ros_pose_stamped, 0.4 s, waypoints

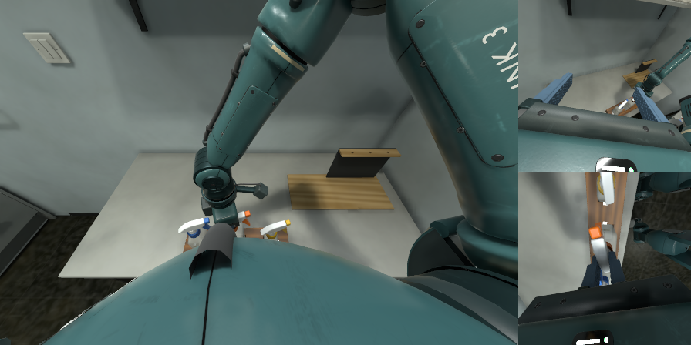R 316 24 226, 0 0 -100, -100 -9 0, 17. L 342 399 619, 65 -63 -42, -70 -71 -2, 110. Base. Head -11 50. Camera 105 -15 657, 64 -13 -76, -19 -98 0
right_pose: {position: {x: 0.3161, y: 0.0240, z: 0.2258}, orientation: {x: 0.740, y: -0.673, z: 0.002, w: 0.001}}
right_gripper: {position: 0.0166}
left_pose: {position: {x: 0.3424, y: 0.3993, z: 0.6194}, orientation: {x: 0.779, y: -0.324, z: 0.499, w: 0.198}}
left_gripper: {position: 0.1100}
base: {forward: 0.0000, left: 0.0000, turn_left: 0.000}
head: {pan: -0.196, tilt: 0.866}

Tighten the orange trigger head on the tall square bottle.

right_pose: {position: {x: 0.3167, y: 0.0235, z: 0.2248}, orientation: {x: 0.737, y: -0.676, z: -0.001, w: -0.003}}
right_gripper: {position: 0.0446}
left_pose: {position: {x: 0.3426, y: 0.3991, z: 0.6196}, orientation: {x: 0.779, y: -0.324, z: 0.499, w: 0.198}}
base: {forward: -0.0001, left: 0.0001, turn_left: 0.000}
